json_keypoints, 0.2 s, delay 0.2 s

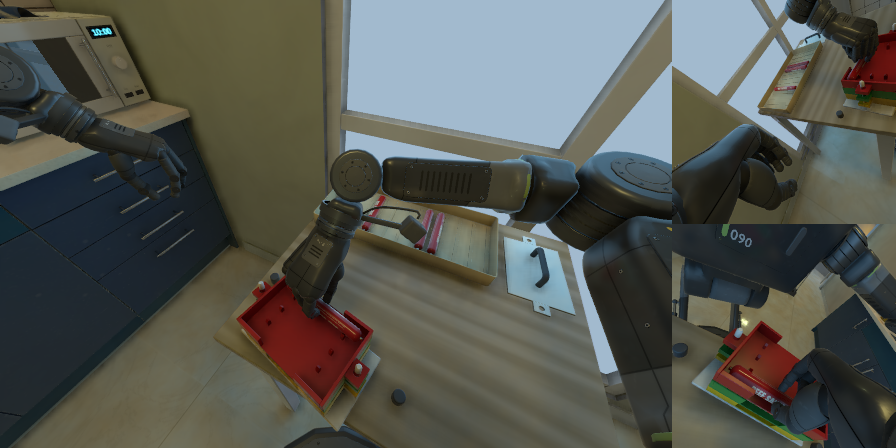R 356 6 892, -1 -1 -100, -74 68 0, 6, tips 15 32 124, 15 61 125, 7 45 63, -10 43 56, -22 42 51. L 553 303 991, -1 0 -100, -36 93 0, 18, tips 15 -30 125, 21 -63 126, 4 -63 125, -13 -63 122, -28 -65 109. Base. Head -3 35. Camera 161 -4 1272, 71 -5 -70, -6 -100 1
{"right": {"points": [357.2, 7.0, 1011.5, 366.1, -2.7, 891.5, 346.7, 15.1, 891.5], "thumb": [14.9, 31.9, 124.0], "index": [15.5, 61.1, 125.1], "middle": [6.6, 45.2, 62.8], "ring": [-10.0, 43.1, 55.9], "little": [-21.8, 41.6, 51.2]}, "left": {"points": [554.0, 303.3, 1111.2, 546.5, 320.6, 991.2, 560.1, 285.6, 991.1], "thumb": [14.7, -30.3, 124.5], "index": [20.9, -63.1, 125.8], "middle": [3.6, -62.7, 125.4], "ring": [-12.7, -63.0, 121.8], "little": [-27.6, -65.2, 109.3]}, "base": [0.0, 0.0, 0.000], "head": [-0.060, 0.614]}

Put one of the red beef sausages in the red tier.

{"right": {"points": [357.1, 7.0, 1011.7, 367.1, -3.7, 891.7, 345.4, 16.1, 891.8], "thumb": [14.9, 30.4, 124.0], "index": [15.5, 62.9, 125.1], "middle": [6.5, 44.7, 63.5], "ring": [-10.1, 43.3, 55.7], "little": [-21.3, 41.1, 51.6]}, "left": {"points": [554.0, 303.1, 1111.2, 546.5, 320.6, 991.2, 560.1, 285.7, 991.1], "thumb": [14.7, -30.4, 124.5], "middle": [3.6, -62.8, 125.5], "ring": [-12.7, -62.4, 121.9], "little": [-27.6, -65.3, 109.3]}, "head": [-0.058, 0.612]}
